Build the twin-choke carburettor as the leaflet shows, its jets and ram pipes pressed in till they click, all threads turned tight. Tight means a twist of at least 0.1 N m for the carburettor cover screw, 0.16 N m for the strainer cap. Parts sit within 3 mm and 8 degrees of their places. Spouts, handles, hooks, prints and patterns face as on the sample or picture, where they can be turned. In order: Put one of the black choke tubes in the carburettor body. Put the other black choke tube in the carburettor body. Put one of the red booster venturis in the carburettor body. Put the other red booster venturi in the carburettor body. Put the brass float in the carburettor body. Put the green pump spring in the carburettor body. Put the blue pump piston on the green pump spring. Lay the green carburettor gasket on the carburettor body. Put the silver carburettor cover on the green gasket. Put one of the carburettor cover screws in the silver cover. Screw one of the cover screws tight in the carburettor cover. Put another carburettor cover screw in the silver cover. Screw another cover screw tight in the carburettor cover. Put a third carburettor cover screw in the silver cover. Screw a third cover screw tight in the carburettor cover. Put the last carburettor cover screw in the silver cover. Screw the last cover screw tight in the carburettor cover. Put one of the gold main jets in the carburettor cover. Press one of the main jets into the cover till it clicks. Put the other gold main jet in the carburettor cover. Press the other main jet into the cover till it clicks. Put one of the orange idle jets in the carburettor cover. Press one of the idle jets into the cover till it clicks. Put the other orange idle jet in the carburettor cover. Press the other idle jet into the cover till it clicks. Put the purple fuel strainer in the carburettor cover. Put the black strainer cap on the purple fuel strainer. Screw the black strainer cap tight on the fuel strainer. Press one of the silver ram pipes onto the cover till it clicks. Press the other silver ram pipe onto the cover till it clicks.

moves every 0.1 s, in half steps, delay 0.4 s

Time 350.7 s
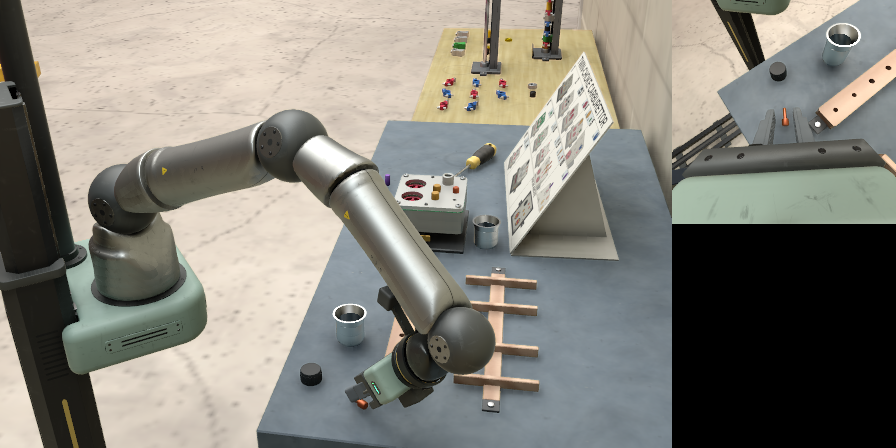C528 R502678466449570550570501571025e482601504

R500510500
hold
hold
R500500500500500500475
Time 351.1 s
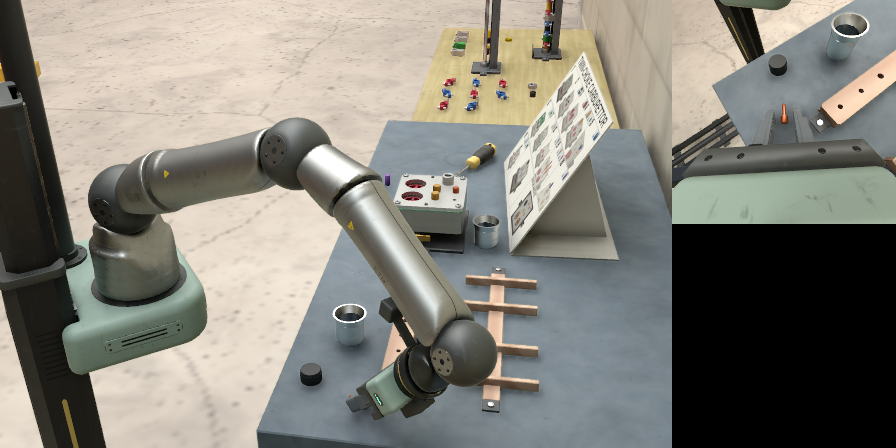C528 R502682466448569550569501572025e483604503

hold
hold
hold
hold
hold
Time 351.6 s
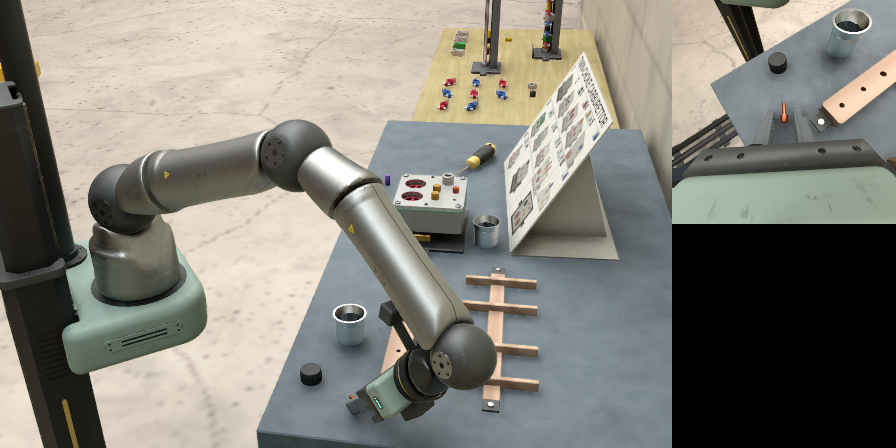C528 R502683466448569550569501572022e483605503

R500486500499500497500
R503470502498500496500
R508462517492498487500
R516462537487498479500e488426557
R524470565484498474500e483414578
R532482585482496473500
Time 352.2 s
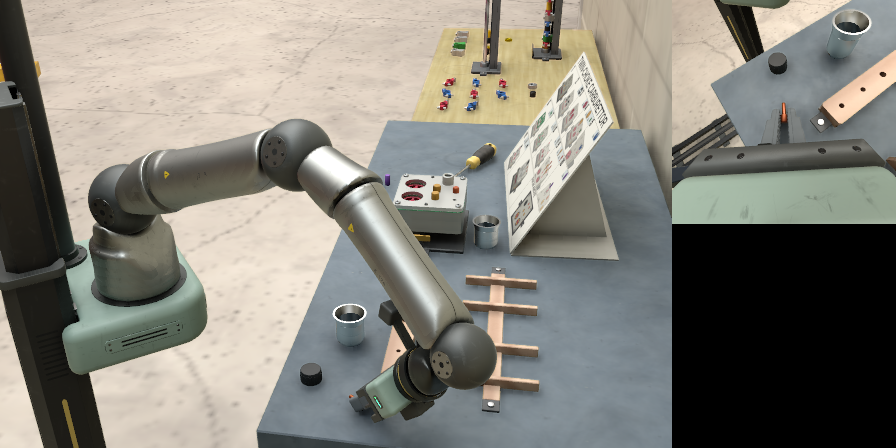C528 R502682466448570550569500572010e483604503

R535486594481496470500
R536486592481498470500
R536486592481498470500
R536486592481498470500
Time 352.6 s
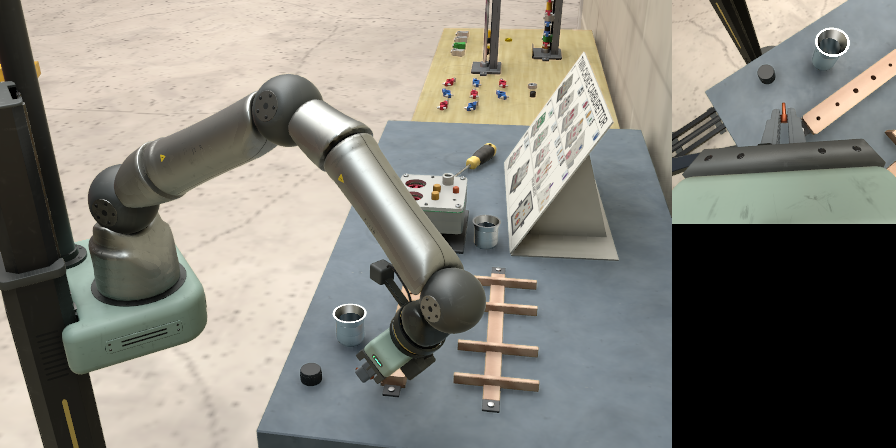C528 R505674474458580542568497573010e480589515

R535484594480496472500
R536484592480496472500
R536484592481496470500
R536484592481496470500
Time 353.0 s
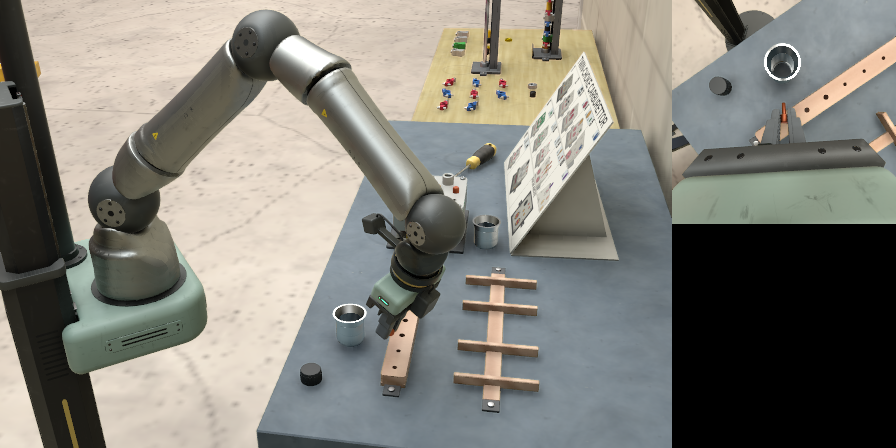C528 R514671495477593528565493575010e471572533

R536484592479496471500
R536482592477498473500
R536480592480498472500
R536482592480496472500
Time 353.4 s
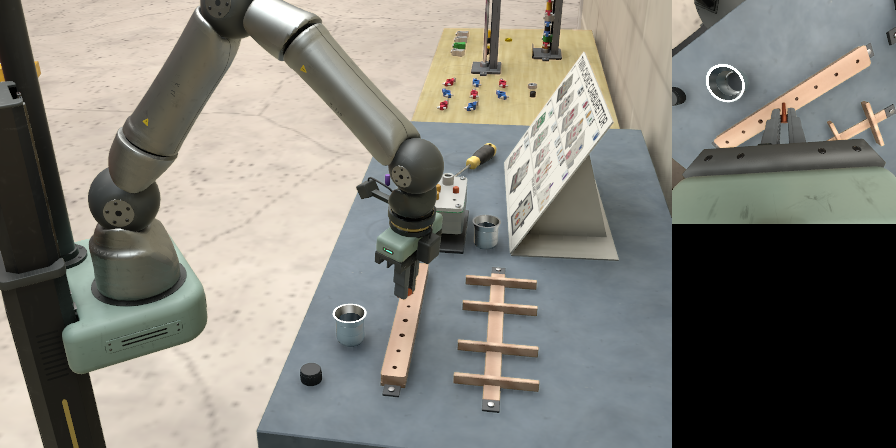C528 R522668516497599513561491578010e459560548

R536482592477496473500
R536480592477496473500
R536480592477496473500
R536480592477498473500
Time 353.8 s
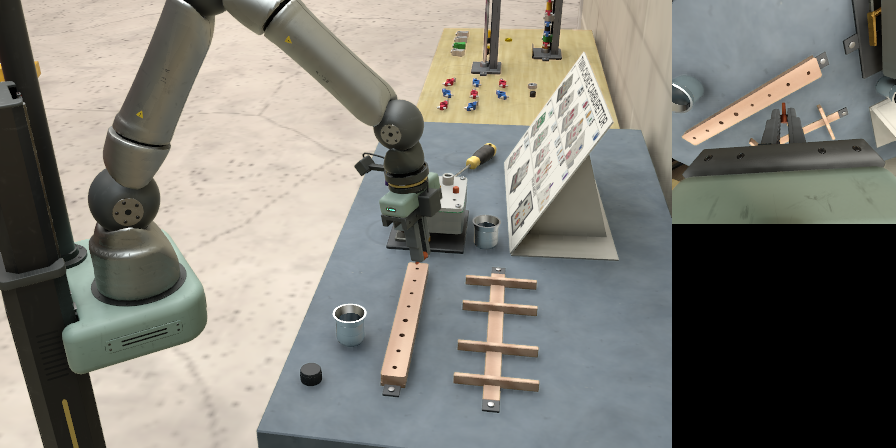C528 R530664536518598497558492581010e448555559

R535480594477498473500
R534480593477496473500e467548620
R531480586480496477500
R527484574483498479500
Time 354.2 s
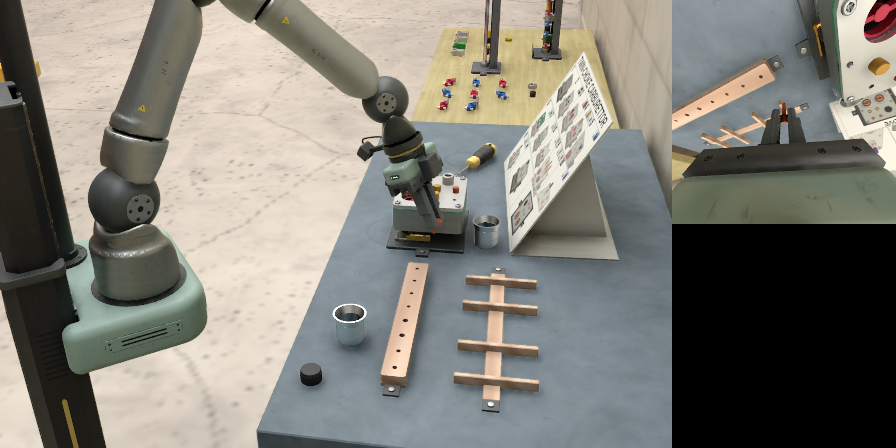C528 R539660556538591482554494584010e442555574

R517500546490500486500
R507516522495500494500
R502514504
hold
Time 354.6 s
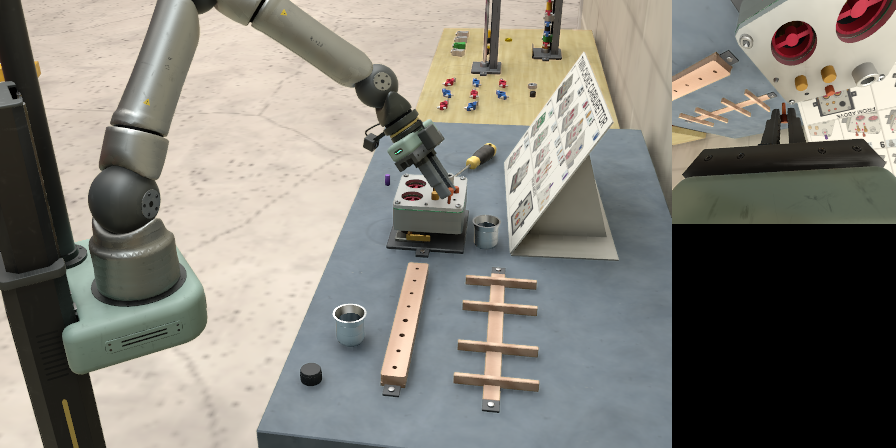C528 R546656574553579470551498586010e436565598

hold
hold
R500504500499500502500
R503508499498500503500
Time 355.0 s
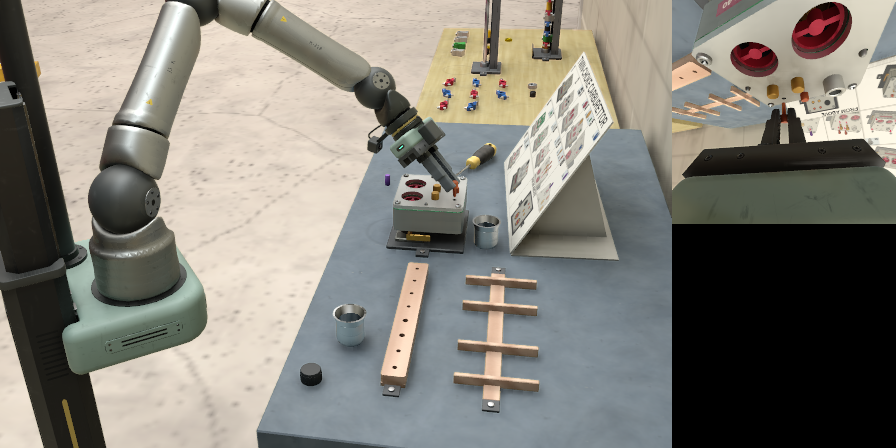C528 R549657583560572464551500586010e434571608

R503510499
R500510500
R499508502
R500508500
